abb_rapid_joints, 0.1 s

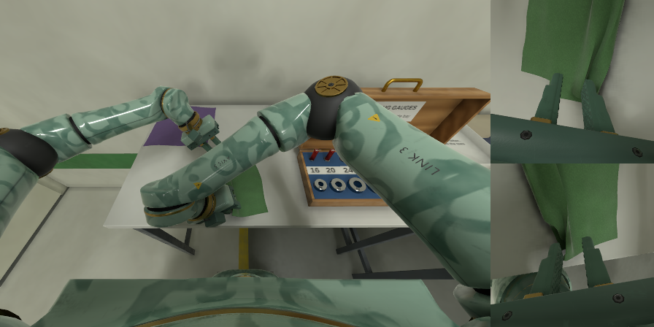R joints 98 -16 -110 102 -139 124 57, 311 38 45, 26 -42 -87, 25 -84 48, 24. L joints 80 36 -84 88 -101 77 -145, 510 91 44, -9 -51 -86, -24 84 -48, 24. Torso joints 315. Base. Head 0 54. Camera 148 1 481, 58 0 -81, 0 -100 0
T_ROB_R: MoveAbsJ [97.8,-16.3,-109.8,101.6,-139.3,124.5,57.2], vmax, fine, tool0;
T_ROB_R: g_MoveTo 24.1;
T_ROB_L: MoveAbsJ [79.9,36.1,-83.6,87.6,-100.9,77.3,-144.6], vmax, fine, tool0;
T_ROB_L: g_MoveTo 23.5;
Set_torso [315.0];
Set_base [0.0,0.0,0.0];
Set_head [0.0,54.4];

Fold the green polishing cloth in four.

T_ROB_R: MoveAbsJ [98.1,-10.4,-105.8,107.7,-139.7,122.5,58.8], vmax, fine, tool0;
T_ROB_L: MoveAbsJ [85.0,32.6,-86.5,86.0,-103.0,83.3,-142.4], vmax, fine, tool0;
Set_base [0.0,0.2,0.0];
Set_head [0.1,54.4];
